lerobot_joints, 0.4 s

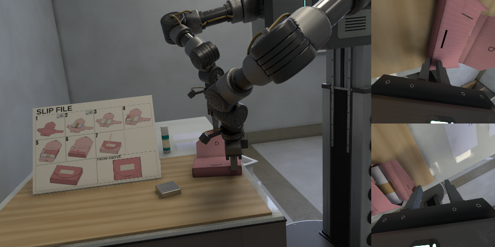R joints 83 16 -123 120 -73 -15 35, 346 -200 120, -8 -20 -98, -36 -91 22, 56. L joints 65 22 -107 98 -46 -10 -44, 382 47 51, -16 -40 -90, -34 -84 43, 17. Torso joints 745. Base. Camera 755 966 432, -23 -94 -23, -96 26 -10
{"right_j1.pos": 83.4, "right_j2.pos": 15.9, "right_j3.pos": -122.8, "right_j4.pos": 119.8, "right_j5.pos": -72.9, "right_j6.pos": -15.1, "right_j7.pos": 35.3, "right_grip.pos": 51, "left_j1.pos": 64.6, "left_j2.pos": 21.6, "left_j3.pos": -106.9, "left_j4.pos": 97.5, "left_j5.pos": -46.4, "left_j6.pos": -9.9, "left_j7.pos": -44.5, "left_grip.pos": 15, "t1.pos": 745.2, "forward.pos": 0.0, "left.pos": 0.0, "turn_left.pos": 0.0}

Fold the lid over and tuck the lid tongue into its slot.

{"right_j1.pos": 81.9, "right_j2.pos": 18.8, "right_j3.pos": -117.0, "right_j4.pos": 119.9, "right_j5.pos": -65.5, "right_j6.pos": -21.7, "right_j7.pos": 29.6, "right_grip.pos": 51, "left_j1.pos": 64.5, "left_j2.pos": 21.5, "left_j3.pos": -107.0, "left_j4.pos": 97.3, "left_j5.pos": -46.4, "left_j6.pos": -9.9, "left_j7.pos": -44.5, "left_grip.pos": 15, "t1.pos": 744.8, "forward.pos": 0.1, "left.pos": 0.0, "turn_left.pos": 0.0}
